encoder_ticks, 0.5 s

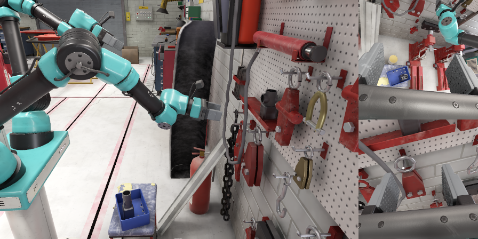R joints -10 51 95 -151 52 -37, 841 -73 1033, 97 -16 -19, -16 -99 1, 65. L joints -11 -18 142 -88 3 -93, 434 223 1251, 82 -29 -50, -17 -94 29, 94. Camera 610 -940 1387, 9 91 -40, 100 -9 1
1932,2629,3125,334,2641,1628,65,1920,1848,3667,1043,2084,986,94

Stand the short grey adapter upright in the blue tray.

1969,2682,2822,281,2318,1576,65,1920,1848,3667,1043,2085,986,94
